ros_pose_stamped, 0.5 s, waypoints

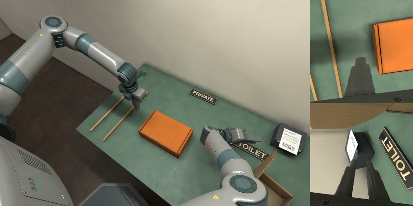R 827 -365 117, 71 -56 -44, -24 39 -89, 23. L 555 162 158, 0 0 -100, 21 -98 0, 0. Base. Camera 302 -337 946, 35 47 -81, 72 -69 -9
right_pose: {position: {x: 0.8267, y: -0.3651, z: 0.1165}, orientation: {x: -0.308, y: 0.790, z: -0.458, w: 0.270}}
right_gripper: {position: 0.0226}
left_pose: {position: {x: 0.5554, y: 0.1617, z: 0.1585}, orientation: {x: -0.994, y: -0.106, z: -0.002, w: 0.001}}
left_gripper: {position: 0.0000}
base: {forward: 0.0000, left: 0.0000, turn_left: 0.000}

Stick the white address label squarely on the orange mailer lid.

right_pose: {position: {x: 0.8763, y: -0.4470, z: 0.0860}, orientation: {x: -0.308, y: 0.714, z: -0.577, w: 0.250}}
left_pose: {position: {x: 0.5551, y: 0.1614, z: 0.1583}, orientation: {x: -0.994, y: -0.107, z: -0.002, w: 0.001}}
left_gripper: {position: 0.0002}
base: {forward: -0.0001, left: 0.0000, turn_left: 0.000}
